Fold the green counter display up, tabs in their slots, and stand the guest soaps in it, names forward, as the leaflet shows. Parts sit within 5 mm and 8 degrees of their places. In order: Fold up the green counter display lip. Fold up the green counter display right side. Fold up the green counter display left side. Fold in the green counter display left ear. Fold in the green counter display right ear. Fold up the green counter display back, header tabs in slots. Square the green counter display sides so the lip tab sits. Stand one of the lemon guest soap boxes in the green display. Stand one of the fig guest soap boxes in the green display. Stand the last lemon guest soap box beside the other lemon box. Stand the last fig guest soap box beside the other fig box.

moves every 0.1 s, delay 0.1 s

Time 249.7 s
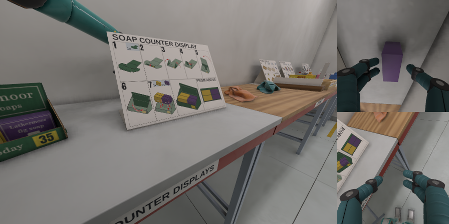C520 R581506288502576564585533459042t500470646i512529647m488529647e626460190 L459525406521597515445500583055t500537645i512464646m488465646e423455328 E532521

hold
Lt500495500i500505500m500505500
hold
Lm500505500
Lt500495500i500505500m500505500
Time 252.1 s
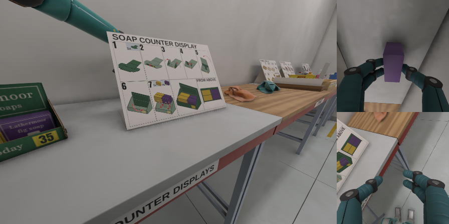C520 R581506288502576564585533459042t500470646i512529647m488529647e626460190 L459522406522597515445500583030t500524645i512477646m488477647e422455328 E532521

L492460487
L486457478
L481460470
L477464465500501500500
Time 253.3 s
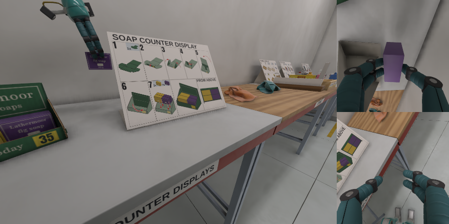C520 R581506288502576564585533459042t500470646i512529647m488529647e626460190 L435484361516596525445488583030t500524645i512477646m488477647e380445294 E532521

L500491465502500502500
L502495480
hold
hold
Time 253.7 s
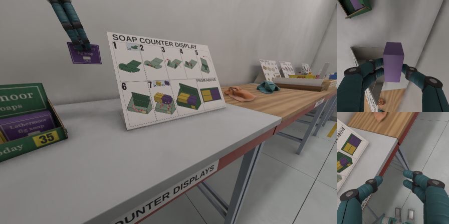C520 R581506288502576564585533459042t500470646i512529647m488529647e626460190 L435481349513595528446483582030t500524645i512477646m488477647e374449285 E532521

hold
B499500501
B495496510
B489488526
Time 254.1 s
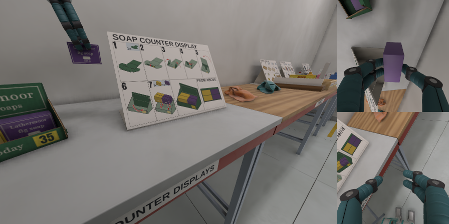C520 R581506288502577564585532459042t500470646i512529647m488529647e626460190 L435481349514595527446484583030t500524645i512477646m488477647e375448285 E532521

B482479543
B476473556
B472469564
B472469565
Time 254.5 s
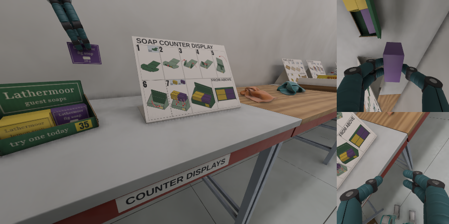C520 R581506288502577564585533459042t500470646i512529647m488529647e625460189 L435481349514595527446484582030t500524645i512477646m488477647e376448290 E532521

B474471560
B479477549
B486484534
B493493517
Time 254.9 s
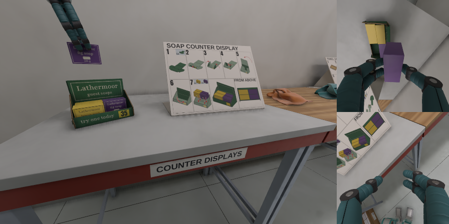C520 R581506288502576565585533459042t500470646i512529647m488529647e626460191 L435481349514595528446484582030t500524645i512477646m488477647e374449286 E532521

hold
hold
hold
hold
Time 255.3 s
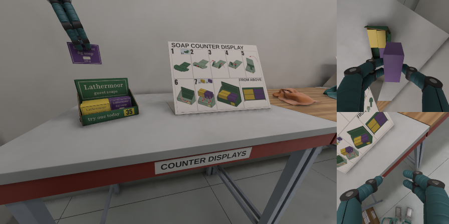C520 R581506288502577564585533459042t500470646i512529647m488529647e626460190 L435481349514595527446484583030t500524645i512477646m488477647e375448285 E532521

hold
hold
hold
L516501494
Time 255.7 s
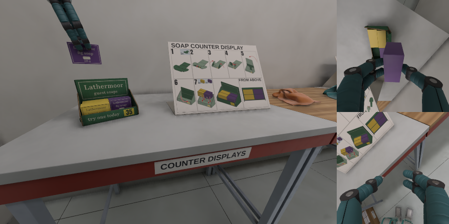C520 R581506288502576564585533459042t500470646i512529647m488529647e626460190 L435481349514595527446484582030t500524645i512477646m488477647e375448285 E532521

L533503487
L541506486
L540510489500499500500
L536518493499499500500
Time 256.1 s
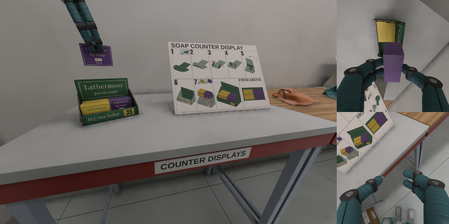C520 R581506288502576564585533459042t500470646i512529647m488529647e626460190 L448483345513595528446483582030t500524645i512477646m488477647e378446290 E532521

L531526496
L522533499
L513537502500499500500
L505534503
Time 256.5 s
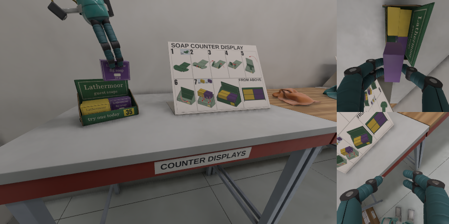C520 R581506288502576564585533459042t500470646i512529647m488529647e626460190 L460495344512595527445484582030t500524645i512477646m488477647e384443298 E532521

L502528502
L500516501
hold
hold
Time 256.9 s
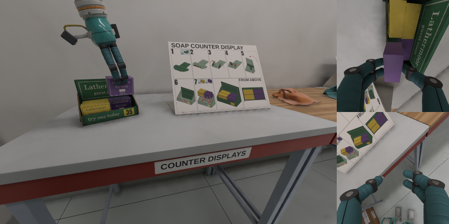C520 R581506288502576564585533459042t500470646i512529647m488529647e626460190 L461505345512595528444484581030t500524645i512477646m488477647e385443300 E532521

hold
hold
hold
L501499501
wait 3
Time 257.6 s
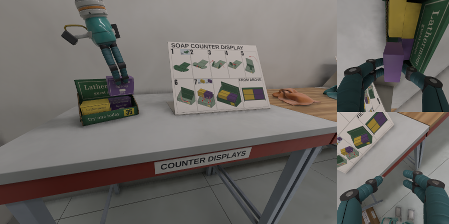C520 R581506288502576564585533459042t500470646i512529647m488529647e626460190 L461505345512595528444484582030t500524645i512477646m488477647e385443300 E532521

L499505501500500499500
L498509501
L498511501
L498510501499500499500
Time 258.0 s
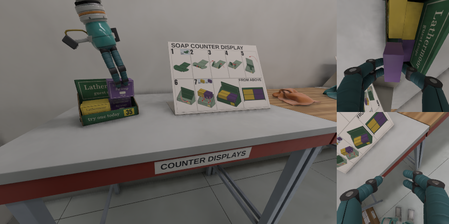C520 R581506288502576564585533459042t500470646i512529647m488529647e626460190 L461507345513595527444484582030t500524645i512477646m488477647e385443299 E532521

L498511501
L498510501
L499506501
hold
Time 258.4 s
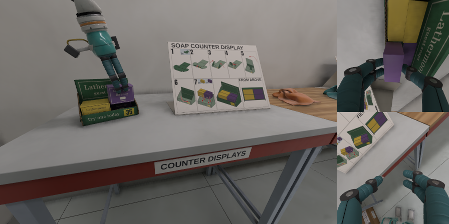C520 R581506288502576564585533459042t500470646i512529647m488529647e626460190 L460512346514595526444485582030t500524645i512477646m488477647e385444299 E532521

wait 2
L500500500
L500502500
L500503500
L500504500
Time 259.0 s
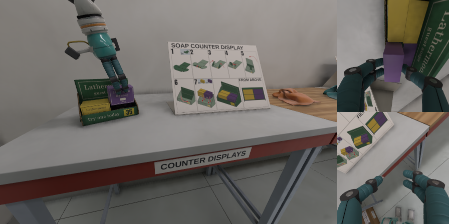C520 R581506288502576564585533459042t500470646i512529647m488529647e626460190 L460512346514595526444485582030t500524645i512477646m488477647e385444300 E532521

L500504501
L500503501
L500503501
L500503500
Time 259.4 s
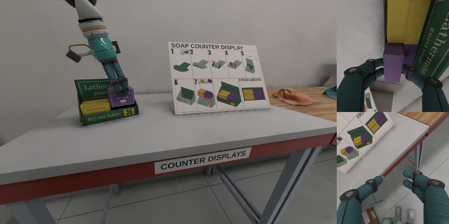C520 R581506288502576564585533459042t500470646i512529647m488529647e626460190 L460514346514595527444485582030t500524645i512477646m488477647e385444300 E532521

L500503500
L500503500
L500504500
L500505500
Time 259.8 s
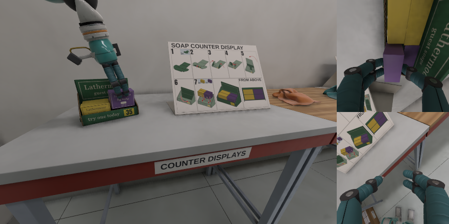C520 R581506288502576564585533459042t500470646i512529647m488529647e626460190 L460516346514595527444485582030t500524645i512477646m488477647e385444300 E532521

L500505500
L500505500
L499505500
L499505500
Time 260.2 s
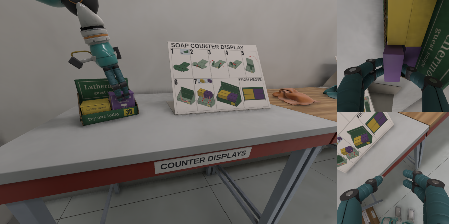C520 R581506288502576564585533459042t500470646i512529647m488529647e626460190 L460518346514595527444485582030t500524645i512477646m488477647e386444301 E532521

L500505500
L500506501
L500505501
L500504500
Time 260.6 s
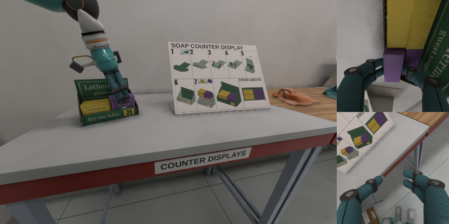C520 R581506288502576564585533459042t500470646i512529647m488529647e626460190 L460520347514595527444485582030t500523645i512477646m488477647e386445301 E532521

L500500500
hold
hold
hold
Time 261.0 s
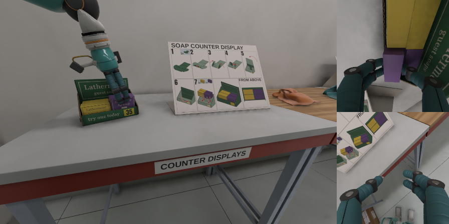C520 R581506288502576564585533459042t500470646i512529647m488529647e626460190 L460520347514595527444485582030t500523645i512477646m488477647e386444301 E532521

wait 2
L500499500t500493498i500506499m500506498
Lt500501500i500501500m500501500
Lt500501500i500499500m500498500
L500498500t500502500i500497500m500497500
L500496499t500503500i500496500m500496500
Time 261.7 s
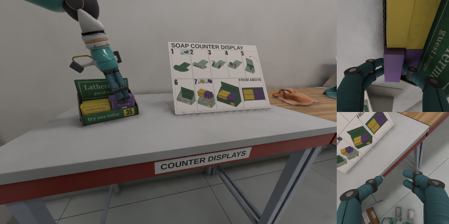C520 R581506288502576564585533459042t500470646i512529647m488529647e626460190 L460520347514595527444485582033t500526645i512476647m488476647e386444301 E532521

L501493499t500506500i500494500m500494500
L502488498
L502483498i500497500
L502480497
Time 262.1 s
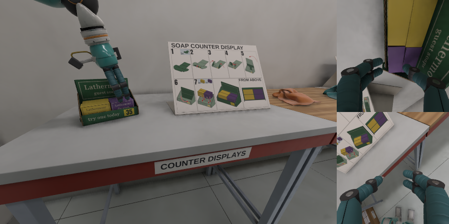C520 R581506288502576564585533459042t500470646i512529647m488529647e626460190 L460517346514595527444485582043t500530645i512470647m488470647e386444301 E532521

L502480496
L502487497
L501496499
hold
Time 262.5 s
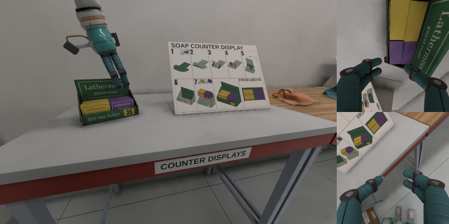C520 R581506288502576564585533459042t500470646i512529647m488529647e626460190 L461509345514595527444485582045t500532645i512469647m488469647e385443300 E532521

hold
L499480491
L496460482
L489454476
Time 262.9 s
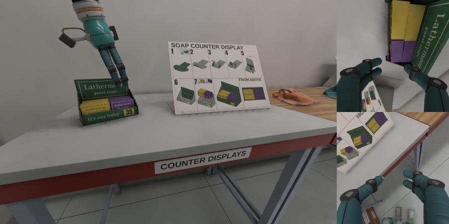C520 R581506288502576564585533459042t500470646i512529647m488529647e626460190 L461503342514595527444485582045t500532645i512469647m488469647e384443298 E532521

L482460474
L478468475
L478475478e484510477
L486486486
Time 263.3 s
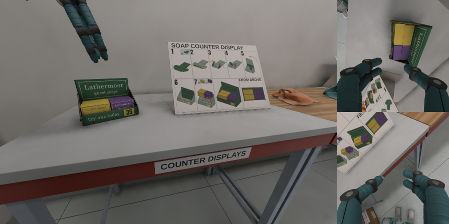C520 R581506288502576564585533459042t500470646i512529647m488529647e626460190 L453488332514595527444485582045t500532645i512469647m488469647e377444289 E532521

hold
L499500500
hold
hold
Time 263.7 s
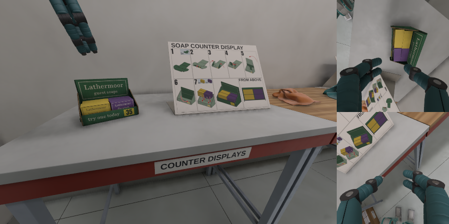C520 R581506288502576564585533459042t500470646i512529647m488529647e626460190 L450485329514595526444486582045t500532645i512469647m488469647e375446285 E532521

hold
hold
hold
hold
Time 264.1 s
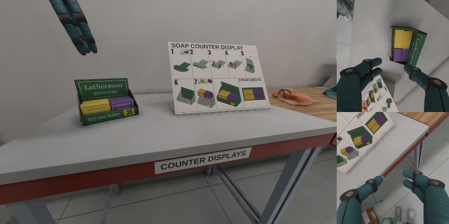C520 R581506288502576564585533459042t500470646i512529647m488529647e626460190 L450485329514595526444486582045t500532645i512469647m488469647e375446285 E532521

hold
hold
hold
hold
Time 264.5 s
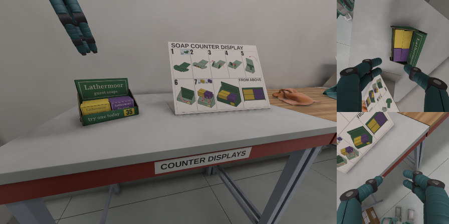C520 R581506288502576564585533459042t500470646i512529647m488529647e626460190 L450485329514595526444486582045t500532645i512469647m488469647e375446285 E532521

done
